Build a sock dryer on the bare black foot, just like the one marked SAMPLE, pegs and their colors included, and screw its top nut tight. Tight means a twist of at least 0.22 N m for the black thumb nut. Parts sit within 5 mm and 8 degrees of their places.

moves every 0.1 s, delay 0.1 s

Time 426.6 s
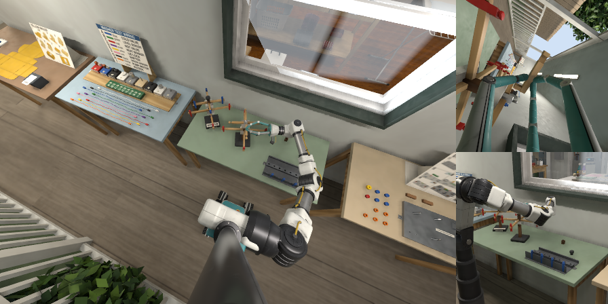C567 R530715380400499503501400503006t500485698i503505699m497505699e606696286

R498503507
hold
hold
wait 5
R499499498
hold
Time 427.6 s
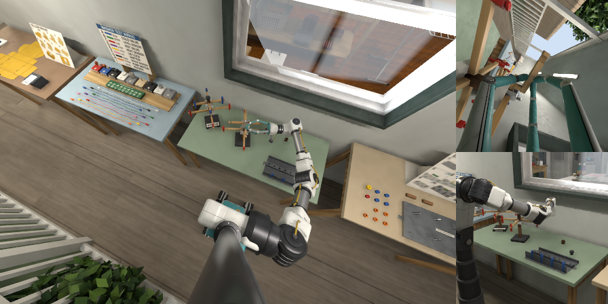C567 R529717383400499503501400502006t500485698i503505699m497505699e602696290

hold
hold
hold
R498500501500500501500
R499501504501500502500
R500502508501499504500
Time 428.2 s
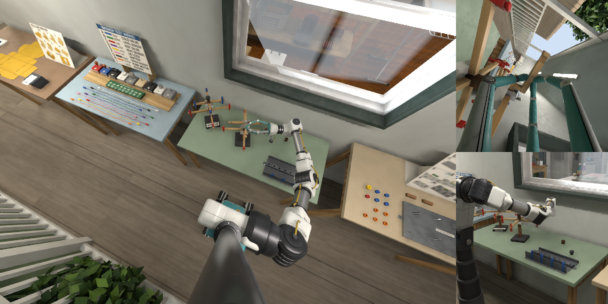C567 R529717383400498504502400502006t500485698i503505699m497505699e602696290

R501503511501499505500
R500503511501499505500
R499503508
R499501504500500502500
R499500501500500501500
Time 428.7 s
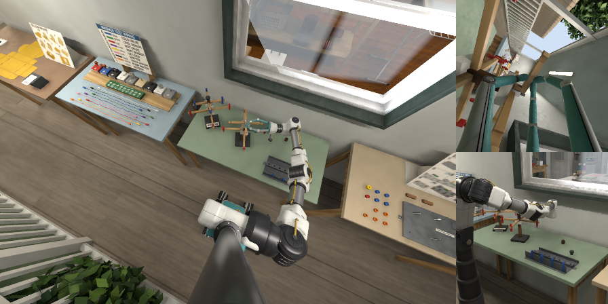C567 R530718387400493502507400501006t500485698i503505699m497505699e593694297

R499500500
R499502500
R499504500
R499506500m543471469
R499508500501500500500
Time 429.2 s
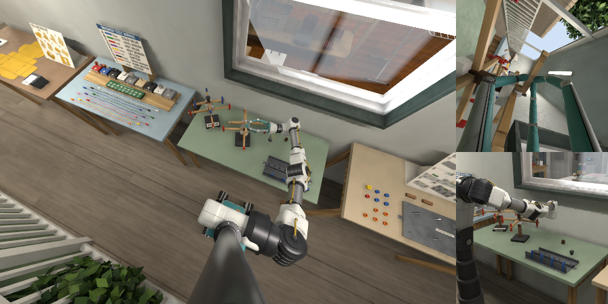C567 R530719387400492502508400501006t500485698i503506699m497506699e591693300

R499510501502500500500
R499511502502501499500
R498511501502501499500i455471468e476481522
R499509500e482485517
R498505500i451473467e486488513
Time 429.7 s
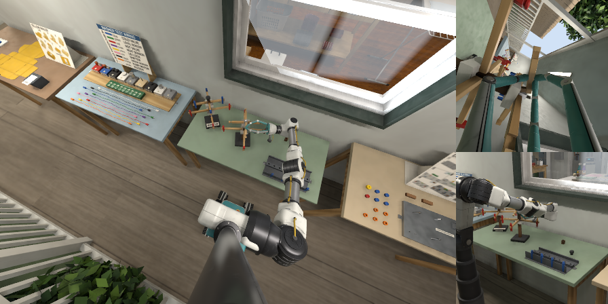C567 R530723388400491502509400498009t500486697i509504700m505507697e585690305

Ri448476467m533471473e494494506
Rt500535484i446478467
hold
Ri445479466
R499497501
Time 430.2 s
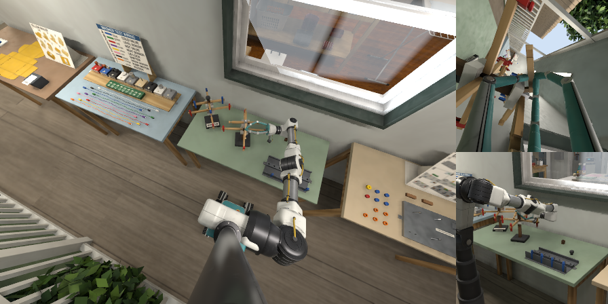C567 R530724387400491502509400498011t500486697i512502700m508506695e581686308

R499493501i444480466e510506495
R499491501
R498491499
R498492499i444481466
hold
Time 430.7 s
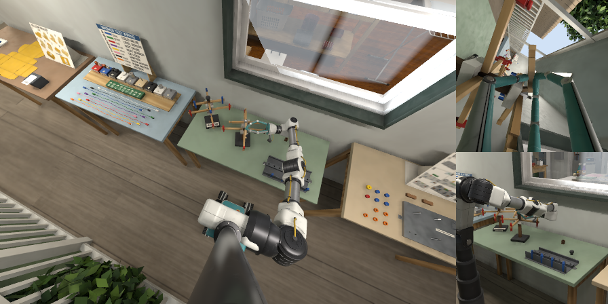C567 R530722387400492502508400498010t500486697i511503700m507506696e585689305

hold
Rt501535484i449473466
Rt501535484i449473467
Rt501535484
Rt501536484
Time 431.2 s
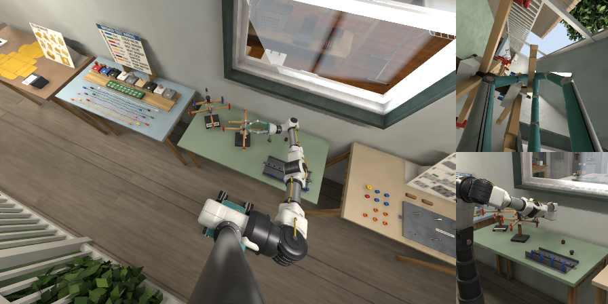C567 R530722387400492502508400499010t500486697i511503700m507506696e587690303

Rt501536484
Ri448475467
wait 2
R499497495
R499497489e519518479
R502499479499501498500e532529465
R509503472495501495500e539528458
R525512473487502487500e545512460
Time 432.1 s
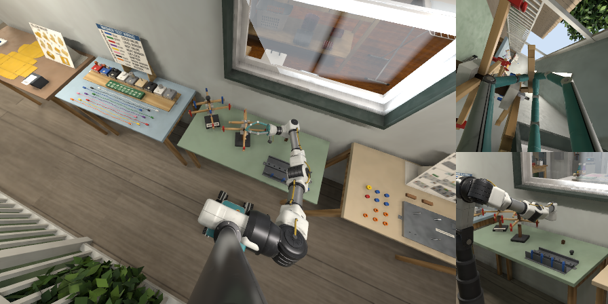C567 R531722384400493502507400499011t500486697i511503700m507506696e592695297

R542522479480504480500e545494470
R555529487474506474500
R561534491471508471500
R564534492469511470500
R564535493470514470500
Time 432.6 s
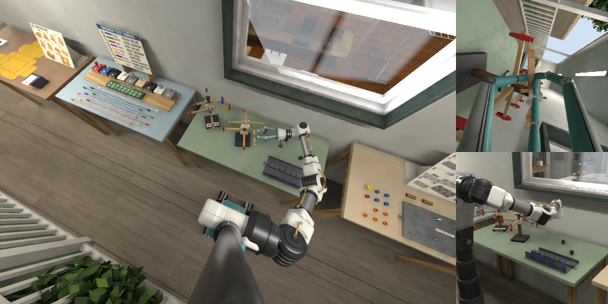C567 R548734378403523507480406528011t500486697i511503700m507506696e609694285

R564535493471517470500e529470487
R563536493472519470500t501535484i447476466
R563536493473521470500
R563536493475523470500
R562536494477526470500
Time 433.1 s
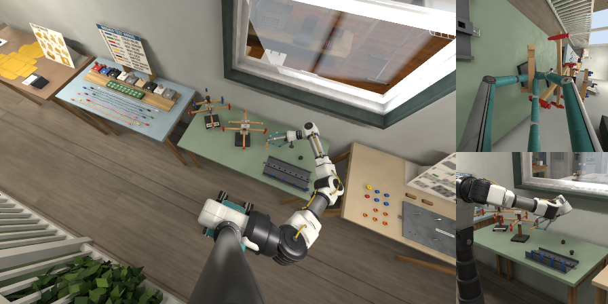C567 R575751376422562511459437566011t500486697i511503700m507506696e620684280

R561537494479527470500e512482493
R561537494482529471500e511483494
R560537494484531471500
R560538494486532471500
R558538494489532472500
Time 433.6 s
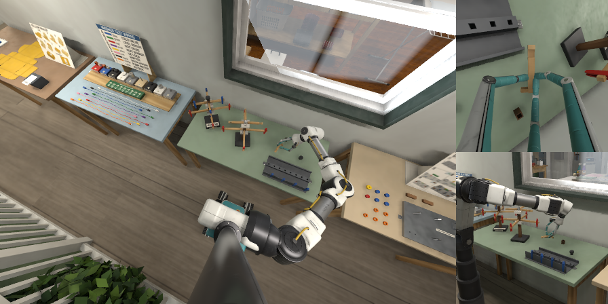C567 R601768375457589513472473592011t500486697i511503700m507506696e625676277

R553535495492530474500
R546530496495526477500
R533522497497520482500
R522514498498514488500
R512507499499508493500t501535485i446477466
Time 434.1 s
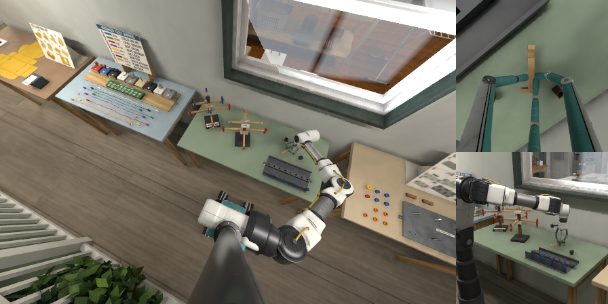C567 R622781373491599513501487599011t500486697i511503700m507506696e625677277

R506503499500504496500
R502501499
hold
hold
hold
hold
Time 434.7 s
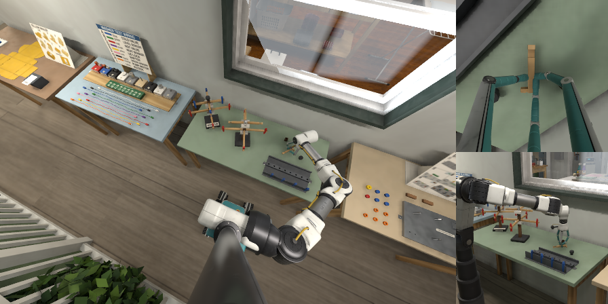C567 R625783373496599513505487599011t500486697i511503700m507506696e625677277

R499501499500501500500
R499504499499503501500
R499508499498505502500
R499511500498506503500
R499511500498506503500
R499510500499505503500
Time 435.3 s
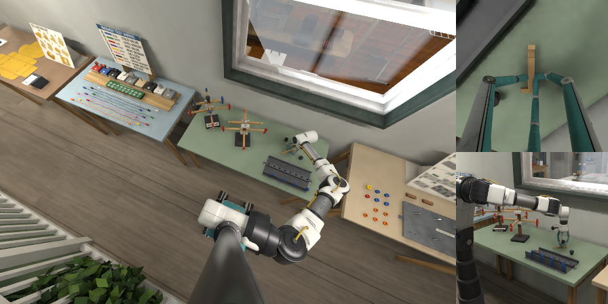C567 R626786373495599512510489599011t500486697i511503700m507506696e623679279

Rt501535485i445478466
hold
hold
hold
Rt501526490i458481477m526479482
Rt500509497i484494494m509492495
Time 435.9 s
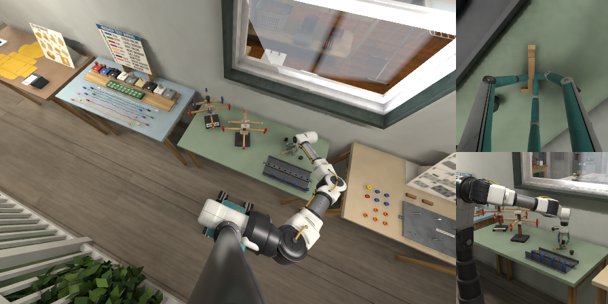C567 R625788374493599511514490598011t500486697i511503700m507506696e621681280

Rt500499500i500501500m499500500
Rt500499500i500501500m499500500
Rt500499500i500501500m498500500
Rt500499500i501501500m498500500
Rt500495500i504503499m492501501
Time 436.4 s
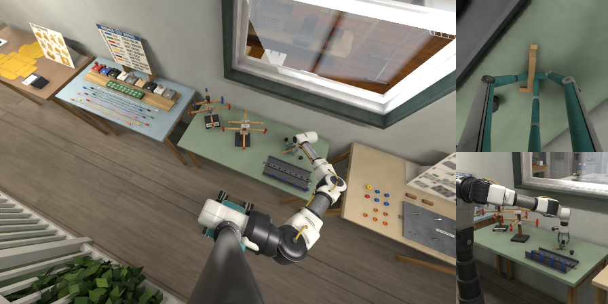C567 R625788373493599511514490598015t500483698i514504701m506509696e621681280

Rt500489501i507506499m482505502
Rt500490501i505506499m480503502
Rt500495501m485502502
Rt500500501m492499501
hold
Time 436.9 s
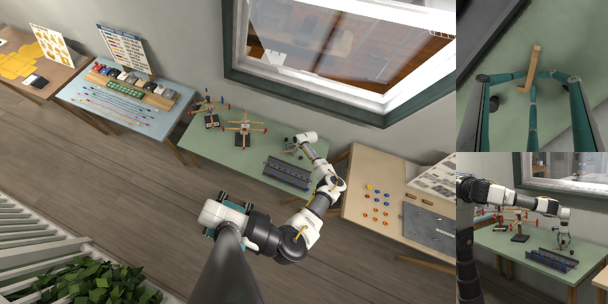C567 R625788374493599511514490598033t500473699i520510700m486512698e621681280

hold
Rt500501500
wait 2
R499494498
R499487498
R500478498499497499500e505488499
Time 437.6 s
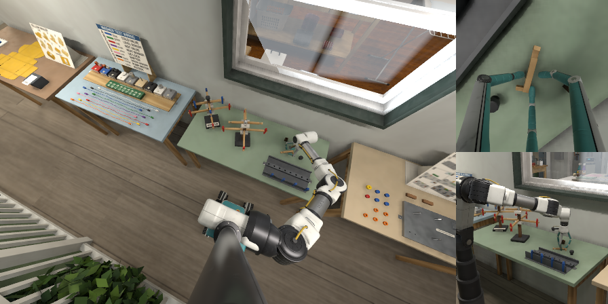C567 R625788373493599511514490599035t500474700i520511700m481511699e622681280

R500473498498491497500t500496500i503502500m495502501e504484502
R499479501496477495500i505503500m494503501e495487513
R498490504494465493500t500498500m495503500e484494524
R498498506493463493500t500501500
R498502506493467494500
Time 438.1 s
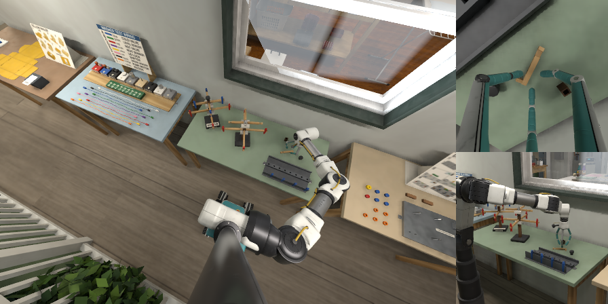C567 R626782374496600506489494599045t500471700i524514700m476514700e622676282

R498501504495477496500
R498500502497486497500
hold
R499499499499497499500
hold
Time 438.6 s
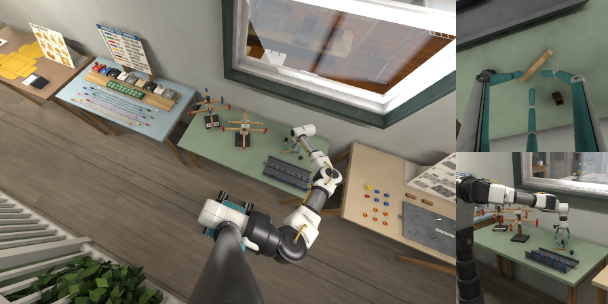C567 R626783374500600500464500593044t500472700i525514700m475514699e616677288

R499498499500499500500
hold
hold
hold
hold
R499499498500507500500
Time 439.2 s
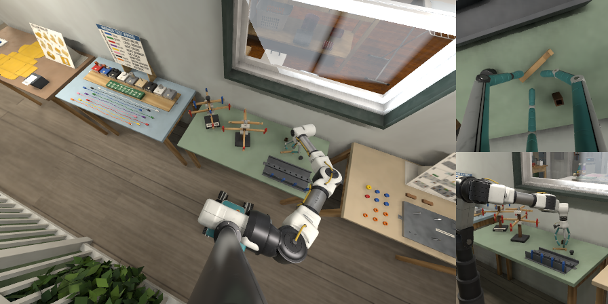C567 R626783374500600500463500593044t500472700i525514700m475514699e616677288

R500499496500514500500
R501499495500519500500
R501498495500519500500
R501498496500515499500
R500498497500510499500
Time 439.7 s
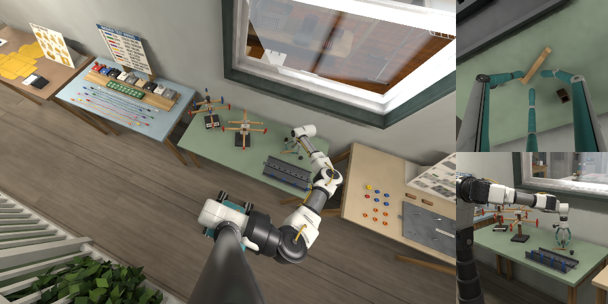C567 R627783373500600500481500598044t500472700i525514700m475514699e617677287

hold
hold
hold
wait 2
R498501499
R498505499501501500500
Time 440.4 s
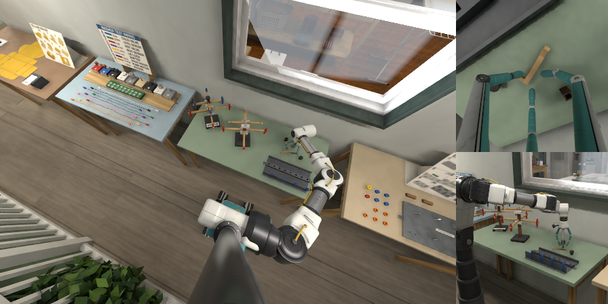C567 R627783373501600500487500599044t500472700i525514700m475514699e617677287

R498511498
R498515498
R498515498
R499512499
R499507499
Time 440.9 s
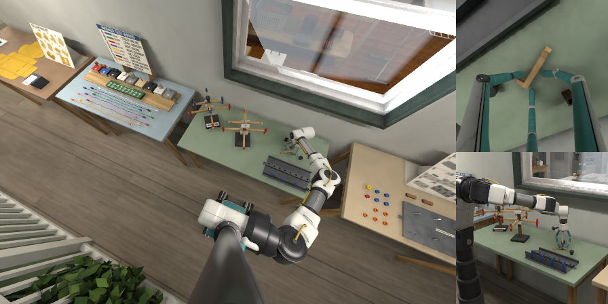C567 R627788373500600500488500599044t500472700i525514700m475514699e616680287

hold
hold
Rt500503500i497498499m502499500
Rt500505500i495497500m504498500
Rt500505500
Rt500505500i496498500m504498500
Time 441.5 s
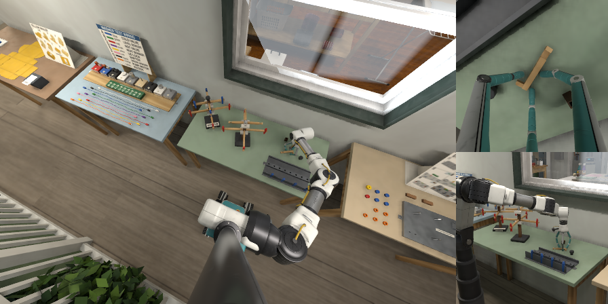C567 R627789373500600500488500599039t500475700i522513699m477513699e615681287

Rt500505500i495498500m504498500
Rt500505500i495498500m504498500
Rt500505500i495497500m504498500
Rt500505500i495497500m504498500
Rt500505500i495497500m504497500
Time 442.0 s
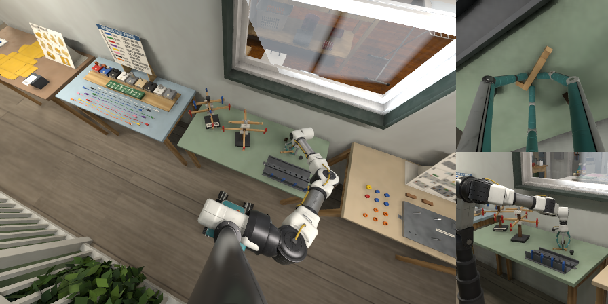C567 R627789373500600501488500599024t500483700i516509700m483510699e615681287

Rt500500499i500499500m504497500
Rt500499500m504497500
Rm504497500
Rm504497500
Rt500514495i482490493m516490493
